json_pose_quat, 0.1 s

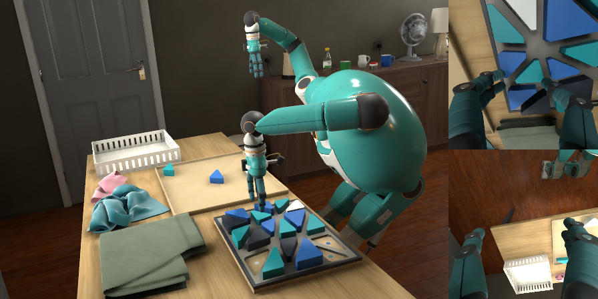R 299 -400 1093, 0 0 -100, 0 100 0, 126, tips 0 -75 146, 12 74 147, -12 74 147. L 493 373 834, 0 0 -100, 3 100 0, 60, tips 0 39 145, 12 -38 147, -12 -38 146. Base. Camera 717 1387 1361, -13 -94 -33, -98 16 -9
{"right": {"position": [0.299, -0.400, 1.093], "rotation": [0.000, 0.001, 1.000, 0.000], "gripper": 0.126, "thumb": [0.000, -0.075, 0.146], "index": [0.012, 0.074, 0.147], "middle": [-0.012, 0.074, 0.147]}, "left": {"position": [0.493, 0.373, 0.834], "rotation": [0.001, 0.014, 1.000, 0.002], "gripper": 0.060, "thumb": [0.000, 0.039, 0.145], "index": [0.012, -0.038, 0.147], "middle": [-0.012, -0.038, 0.146]}, "base": [0.000, 0.000, 0.000]}

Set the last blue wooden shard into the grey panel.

{"left": {"position": [0.507, 0.312, 0.833], "rotation": [0.001, 0.149, 0.989, 0.000], "index": [0.012, -0.037, 0.147], "middle": [-0.012, -0.037, 0.146]}}
